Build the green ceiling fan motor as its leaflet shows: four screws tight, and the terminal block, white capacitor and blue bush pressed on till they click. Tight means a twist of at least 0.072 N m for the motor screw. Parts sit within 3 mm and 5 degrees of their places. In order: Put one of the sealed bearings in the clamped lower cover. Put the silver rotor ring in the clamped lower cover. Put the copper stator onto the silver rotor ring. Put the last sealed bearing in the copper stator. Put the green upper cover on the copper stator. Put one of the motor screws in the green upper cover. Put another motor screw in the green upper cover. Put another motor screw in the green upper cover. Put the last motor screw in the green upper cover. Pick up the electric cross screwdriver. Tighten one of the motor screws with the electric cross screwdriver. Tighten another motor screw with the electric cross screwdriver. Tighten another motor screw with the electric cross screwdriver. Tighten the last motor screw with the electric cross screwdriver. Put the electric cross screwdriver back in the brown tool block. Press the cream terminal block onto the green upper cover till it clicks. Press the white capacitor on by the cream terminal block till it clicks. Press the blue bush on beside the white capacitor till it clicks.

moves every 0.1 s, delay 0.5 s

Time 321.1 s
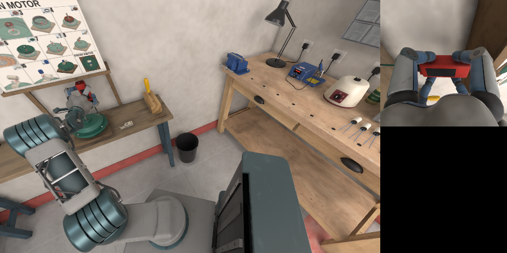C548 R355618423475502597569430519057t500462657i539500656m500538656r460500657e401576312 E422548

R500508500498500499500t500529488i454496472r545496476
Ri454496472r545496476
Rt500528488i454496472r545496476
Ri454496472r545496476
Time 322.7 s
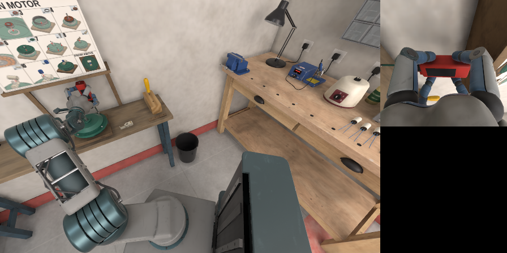C548 R355618423475501597569430518057t500462657i539500656m500538656r460500657e401577312 E422548

Ri454496472r545496476
Ri454496472r545496476
R500510499i454496472r545496476
Rt500529487i454496472r545496476
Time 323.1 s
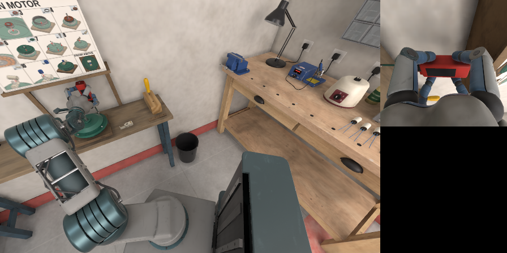C548 R355618423475501597569430518057t500462657i539500656m500538656r460500657e401577312 E422548

Rt500528488i454496472r545496476
R500509500i454496472r545496476
Ri454496472r545496476
Ri454496472r545496476
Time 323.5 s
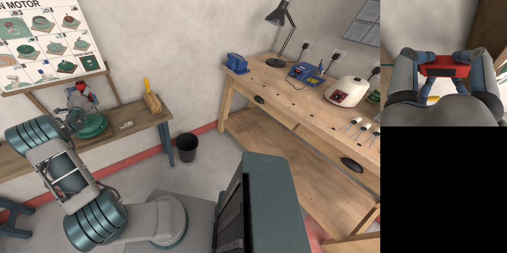C548 R355618423475501597569430518057t500462657i539500656m500538656r460500657e401577312 E422548

Ri454496472r545496476
Ri454496472r545496476
Rt500529487i454496472r545496476
Ri454496472r545496476
